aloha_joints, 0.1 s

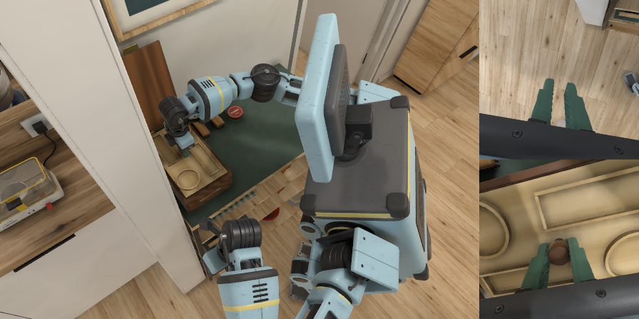R joints 129 3 -91 52 -83 95 -3, 623 -26 972, 0 0 -100, -79 61 0, 25. L joints 146 73 -87 136 96 -106 22, 386 338 1040, 28 18 -94, -59 -75 -32, 16. Torso joints 365. Base. Camera 270 528 1918, 14 -51 -85, -96 -27 0
[2.554, 1.268, -1.522, 2.373, 1.679, -1.846, 0.391, 0.14, 2.256, 0.051, -1.586, 0.912, -1.443, 1.660, -0.044, 0.23, 0.365, 0.000, 0.000, 0.000]

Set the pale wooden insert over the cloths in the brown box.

[2.554, 1.268, -1.522, 2.373, 1.679, -1.846, 0.391, 0.14, 2.254, 0.055, -1.586, 0.911, -1.444, 1.659, -0.049, 0.00, 0.365, 0.000, 0.000, 0.000]
